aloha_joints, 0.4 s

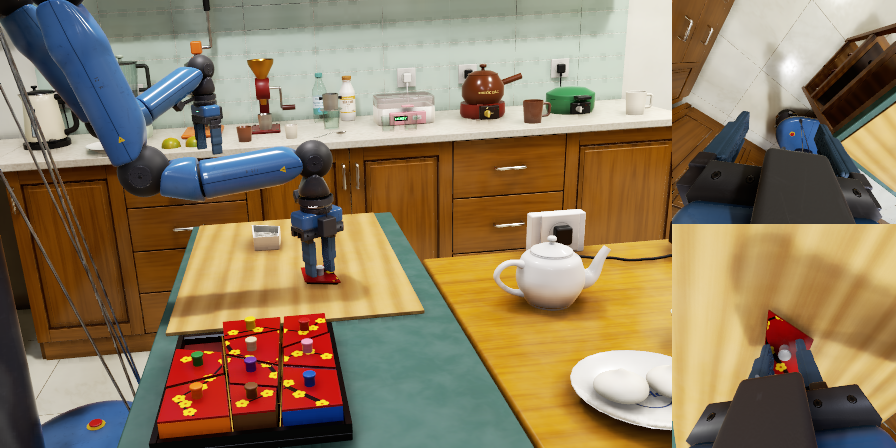R joints 28 11 86 0 -96 61, 452 -417 33, 0 0 -100, -100 -1 0, 34. L joints 10 24 92 0 -115 -10, 555 298 167, 0 0 -100, 0 -100 0, 94. Torso joints 694. Base. Camera -232 -1492 531, 53 79 -31, 82 -57 -5
[0.173, 0.410, 1.598, 0.000, -2.009, -0.173, 1.00, 0.496, 0.185, 1.497, -0.001, -1.678, 1.069, 0.36, 0.694, 0.000, 0.000, 0.000]

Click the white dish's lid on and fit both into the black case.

[0.172, 0.411, 1.597, 0.000, -2.008, -0.172, 1.00, 0.496, 0.186, 1.484, -0.001, -1.667, 1.069, 0.00, 0.694, 0.000, 0.000, 0.000]
